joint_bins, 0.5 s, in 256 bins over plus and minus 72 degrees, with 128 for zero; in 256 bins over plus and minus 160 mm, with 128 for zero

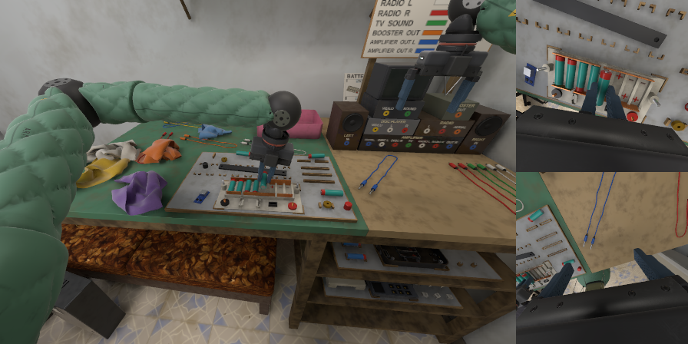R joints 100 52 -70 102 -78 115 -126, 728 -306 1087, 0 0 -100, 0 -100 0, 110. L joints 103 38 -93 124 97 -99 93, 601 93 889, 5 19 -98, 14 -97 -18, 17. Torso joints 454. Base. Camera 148 16 1230, 80 17 -57, 21 -98 0

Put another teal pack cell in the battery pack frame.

128 128 128 128 128 128 128 255 128 128 128 128 127 128 129 0 128 128 128 128
